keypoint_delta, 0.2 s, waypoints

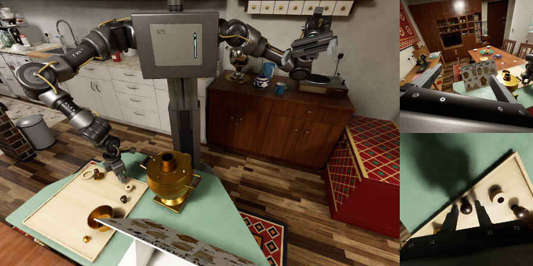R -371 680 564, 0 100 0, 66 0 -75, 38. L 314 156 584, -54 15 -83, -75 37 55, 110. Base. Camera 713, -1 60 80, 100 1 0

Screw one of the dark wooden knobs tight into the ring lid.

R500500500524500471474500528 L500500500 B500500500
